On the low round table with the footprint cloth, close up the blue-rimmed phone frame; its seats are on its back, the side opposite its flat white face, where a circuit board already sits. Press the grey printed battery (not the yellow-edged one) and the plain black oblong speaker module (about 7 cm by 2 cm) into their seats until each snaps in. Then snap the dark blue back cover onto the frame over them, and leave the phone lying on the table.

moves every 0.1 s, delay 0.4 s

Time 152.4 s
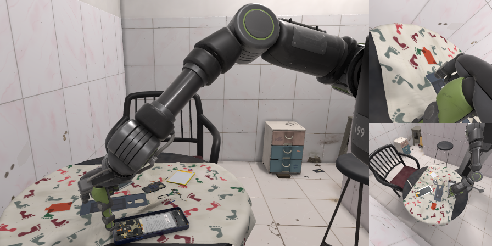C515 R455577374496600506434493575062t517497613i517600609m506550571r488546564l474544558e531491387

R514495503499516492500
R507498501
hold
hold
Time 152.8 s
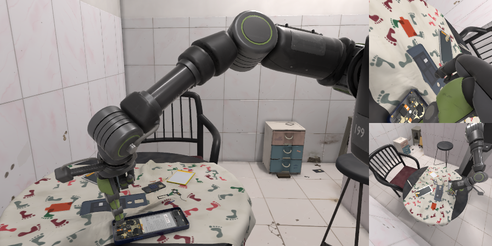C515 R463575376515599502462503592062t517497613i517600609m506550571r488546564l474544558e530495386

hold
R512507504502500498500
R523516508503500495500
R531521511504500493500
R530521510504499493500
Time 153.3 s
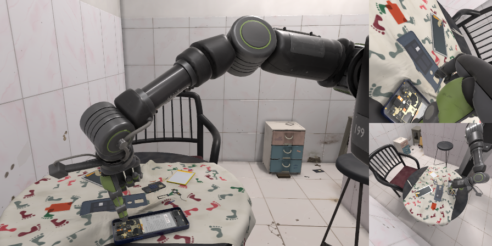C515 R465574377518598501468505595062t517497613i517600609m506550571r488546564l474544558e530496386

R526519509503500494500
R520518506502500495500
R513515503
R506513501
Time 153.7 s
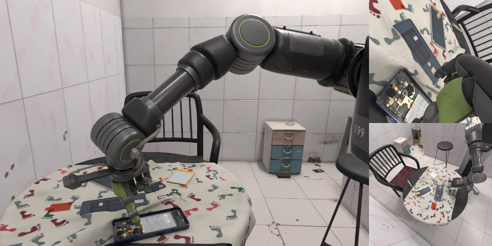C515 R473580380524597505468503595062t517497613i517600609m506550571r488546564l474544558e530495388

R501511500
R500510500
R500506499
hold
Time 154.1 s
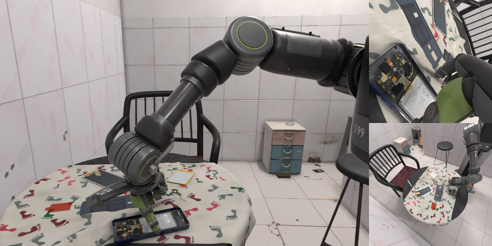C515 R480587382530595507468503595062t517497613i517600609m506550571r488546564l474544558e529497389

hold
R501499500
Re500498496
hold
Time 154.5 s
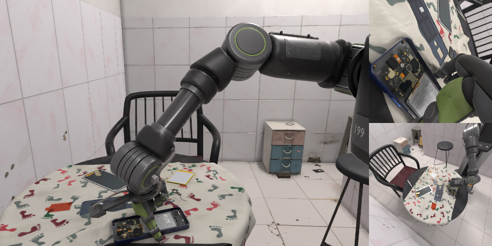C515 R480591382530595507468503595062t517497613i517600609m506550571r488546564l474544558e529499389

hold
hold
Rt500506500i500496501
hold
hold
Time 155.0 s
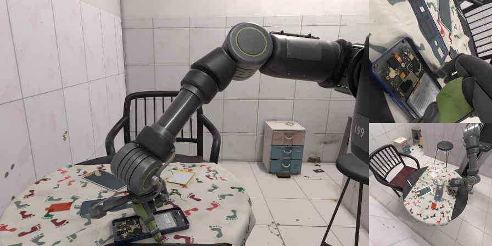C515 R480591382530595507468503595062t517497613i517600609m506550571r488546564l474544558e529498388

Rt500505500
Rt500505500
Rt499505500i500502500
Rt500503500i500501500
Rt500509501i500494502m500500498r500500498l500500499
Rt500514500i500488503m500499497l500500498
Rt501516500i501487503r500500498l501500498
Rt501516499i501487503m500500497r500500498l501500498
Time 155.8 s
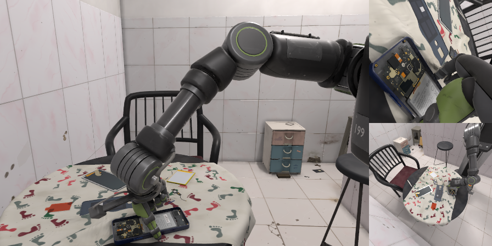C515 R480591382530595507468503595053t516505613i517598609m506550571r488546564l474544558e529498388

Rt501516499m500500497r500500498l501500498
Rr500500498
Rt501517499m500500497r500500498l500500498
hold
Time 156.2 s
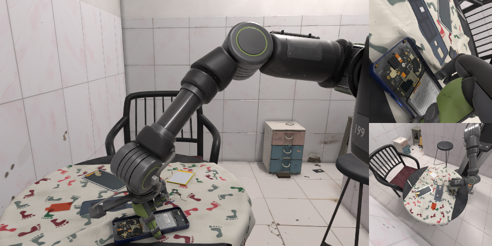C515 R480591382530595507468503595050t516507614i517597610m506549568r488546561l475544556e529498388

Rm500500497r500500498l500500498
Rt500513500i500490502
Rt500504500i500497501m500500501r501500500l501500500
Rt500499500i500501500r500500501l500500501
Rt500499500i500502500
Rt500499500i500502499
Rt500498500i500502499
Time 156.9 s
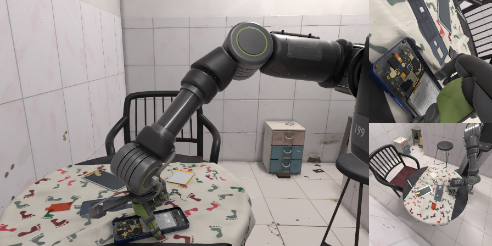C515 R480591382530595508468502595050t516506613i517596610m506549563r488546558l475544553e529498388

Rt500498500
R500500500499500499500t500498500
Rt500497500i500499500m500500503r500500502l500500501
R500500500499501500500i500499501m500500504
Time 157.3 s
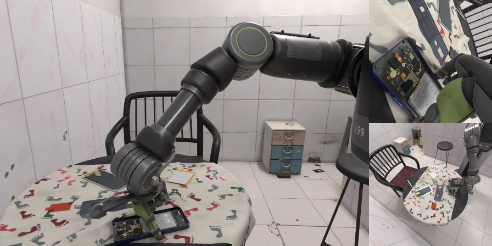C515 R480591382530595507468503595053t516504613i517598609m506549565r488546559l475544554e529498388

Rm500500505l500500501
Rt501499500r500500502l500500501
Rt501499500m500501502l500500501
Rr500500502l500500501
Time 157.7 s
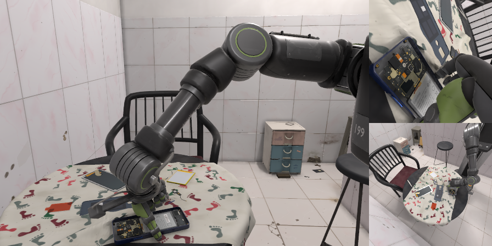C515 R480591382531595506468504595056t516502613i517599609m506549567r488546560l474544554e529499388

Rl500500503
Rt500504500i500498501m500500501
Rt500505500i500497501r500500501
Rt500505500i500496501
Rt500505500i500501500
Rt500502500i500498500
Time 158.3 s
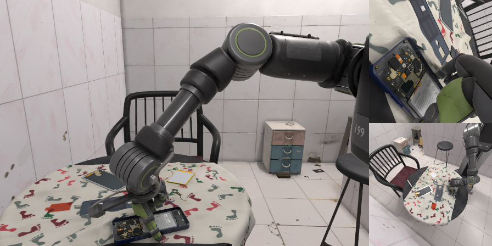C515 R480591382530595506469504595056t516502613i517598610m506550571r488546563l474544558e529499388

Rt500508501i500493502m500500498r500500499l500500499
Rt501514501i501487503m500499497r500500497l500500498
Rt501516500i501487503
Rm500500497l501500498
Ri501487503m500500497r500500498l501500498
Rt501516500r500500498
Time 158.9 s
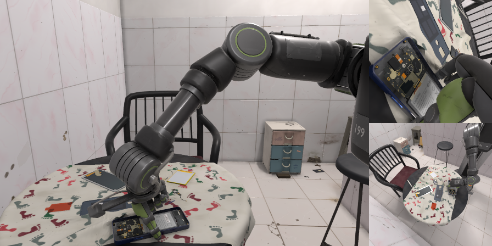C515 R480591382530595506469504595052t516505613i517596610m506550570r488546563l474544558e529499388

Ri500486502m500500497r500500498l500500498
hold
Rm500500497r500500498l500500498
hold
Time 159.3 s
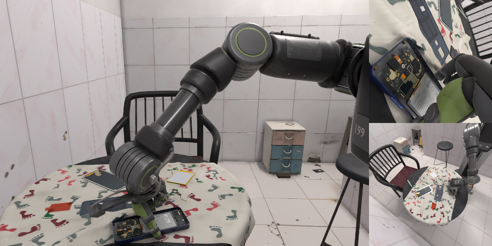C515 R480591383530595506469504595051t516505613i517595611m506549566r488546560l475544555e529499388

hold
R502497499i501488502m500501498r500500498l500500499
R502492499
R501486499
R500483500
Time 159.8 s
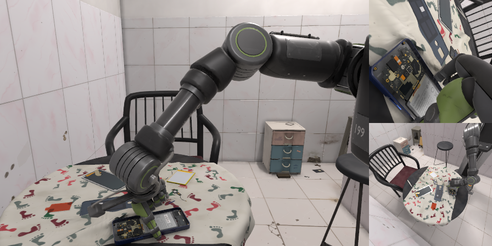C515 R480591383530595506469503595051t515504613i516593611m506549563r488546558l475544553e529499388

R500486500
hold
R501497499
hold
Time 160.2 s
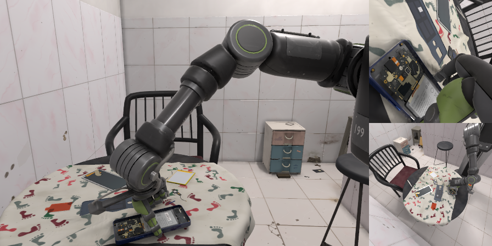C515 R480588382530595506469504595052t515503613i517592611m506550561r488546556l475544552e529496389

hold
R500492498496495507500
R500485495492490514500
R501480494489487518500
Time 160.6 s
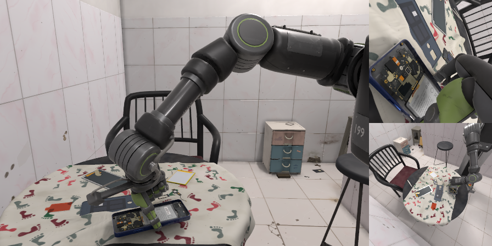C515 R480585382530595506469504595052t515503613i517592611m506550561r488546556l474544552e530494389

R502481493489487518500
R501482494489487518500
R501482493488488518500
R501483493488488518500t502519500r500501499l500501499
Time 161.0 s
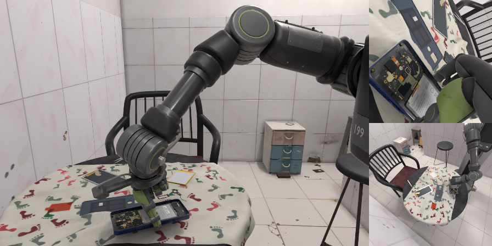C515 R480582381519598501460506592052t515503613i517593611m506550561r488546556l474544552e533484394

R501485493488487516500
R501487493487487515500
R500489492486487514500
R500491491485486512500
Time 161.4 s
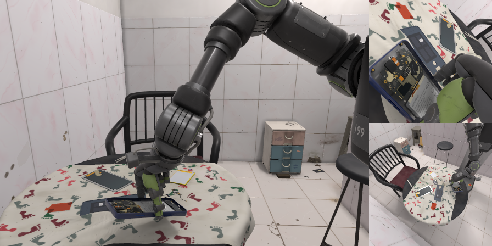C515 R479575378495599487443508582052t515503613i517593611m506550561r488546556l474544552e540472400

R499492490485485511500
R498494489484484510500
R498496489483484509500
R497497488483484508500
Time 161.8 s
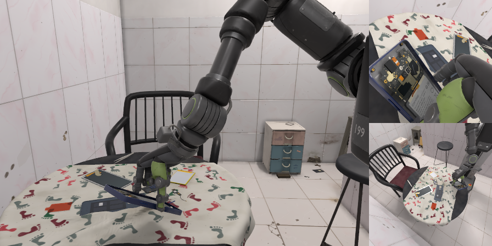C515 R479571375480592467428509569052t516503613i517593611m506550561r488547555l474545551e545468408

R497498488483484507500
R496499488483484507500
R496499488482483507500
R496499489482483507500
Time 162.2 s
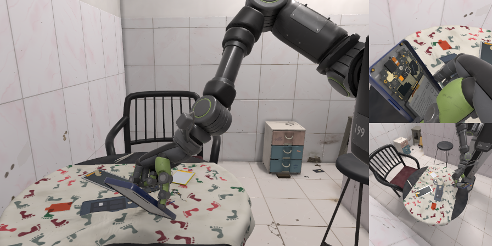C515 R478569370479580443414513550052t516503613i517593611m506550561r488547555l474545551e548477426

R496499489483484507500
R496499491484486507500
R496500492486487506500
R496500493486487506500
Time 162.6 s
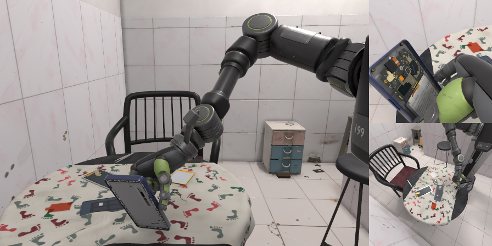C515 R477568364489562422404515525052t516503613i517593611m506550561r488547555l474545551e552496441

R496500491485486506500e505548493
R496502491485488506500e500540488
R496504492487490505500
R498508493491493504500
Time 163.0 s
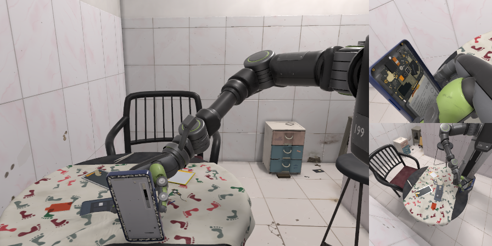C515 R476568360502544410401510503052t516503613i517593611m506550561r488547555l474545551e557518445

R500512496
R500512498
R500507499
hold
